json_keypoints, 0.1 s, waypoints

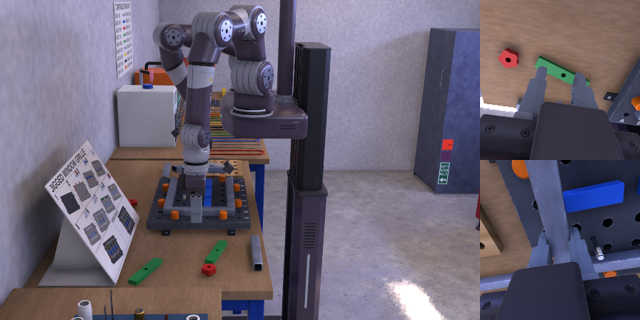R 230 -109 92, 0 0 -100, 1 100 0, 25. L 219 411 126, 0 0 -100, 1 -100 0, 35. Base. Camera 161 1751 692, -4 -96 -29, -100 4 2
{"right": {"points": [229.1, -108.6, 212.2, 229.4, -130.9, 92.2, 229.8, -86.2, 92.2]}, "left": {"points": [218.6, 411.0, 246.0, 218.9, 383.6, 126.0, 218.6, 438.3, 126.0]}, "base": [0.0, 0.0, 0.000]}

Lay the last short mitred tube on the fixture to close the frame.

{"right": {"points": [227.9, -108.7, 206.6, 227.4, -118.7, 86.6, 227.4, -98.7, 86.6]}, "left": {"points": [218.4, 410.8, 245.9, 218.5, 384.0, 125.8, 218.0, 438.7, 126.0]}, "base": [-0.1, 0.0, 0.000]}
